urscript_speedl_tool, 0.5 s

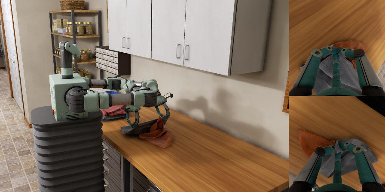R -55 660 1625, 12 98 -18, -50 22 84, 7, tips 0 -3 147, 11 8 146, -13 12 146. L 159 645 1740, 44 82 -36, 31 -52 -80, 0, tips 0 11 145, 7 -2 143, -3 -4 142. Base. Camera 765, 0 28 96, 100 -1 0

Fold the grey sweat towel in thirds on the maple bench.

speedl(in_tool([0.003, -0.089, 0.057, -0.31, 0.00, -0.05]), a=5) # right
rq_move(228) # right
set_thumb([0.000, 0.000, 0.000]) # right
set_index([0.000, 0.000, 0.000]) # right
set_middle([0.000, 0.000, 0.000]) # right
speedl(in_tool([-0.008, 0.052, 0.067, 0.16, 0.00, -0.05]), a=5) # left
rq_move(242) # left
set_thumb([0.000, 0.000, 0.000]) # left
set_index([0.000, 0.000, 0.000]) # left
set_middle([0.000, 0.000, 0.000]) # left
set_base([0.000, 0.000, 0.000])
